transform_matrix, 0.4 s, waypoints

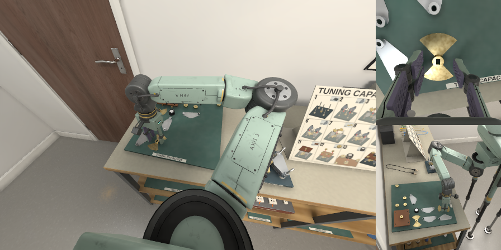R 543 202 42, 0 0 -100, -29 -96 0, 46. Base. Camera 234 12 495, 67 10 -74, 15 -99 0
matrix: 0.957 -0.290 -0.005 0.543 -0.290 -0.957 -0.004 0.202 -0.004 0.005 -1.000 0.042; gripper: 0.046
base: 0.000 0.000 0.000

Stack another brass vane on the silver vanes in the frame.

matrix: 0.957 -0.290 -0.004 0.544 -0.290 -0.957 -0.003 0.202 -0.003 0.004 -1.000 0.029; gripper: 0.034
